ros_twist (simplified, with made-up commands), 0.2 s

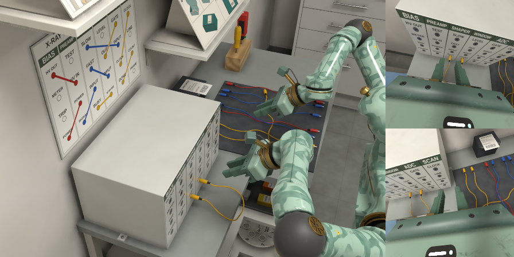R 521 -135 1072, 77 0 -64, 0 -100 0, 26. L 524 143 1069, 77 0 -64, 0 -100 0, 26. Base. Camera 304 920 1891, 30 -70 -65, -92 -39 0

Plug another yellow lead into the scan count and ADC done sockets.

right_twist: {linear: {x: 0.003, y: -0.003, z: -0.001}, angular: {x: -0.03, y: 0.01, z: 0.00}}
right_gripper: {position: 0.026}
left_twist: {linear: {x: 0.000, y: -0.002, z: 0.000}, angular: {x: 0.00, y: 0.00, z: 0.00}}
left_gripper: {position: 0.026}
cmd_vel: {linear: {x: -0.020, y: -0.176}, angular: {z: -0.21}}
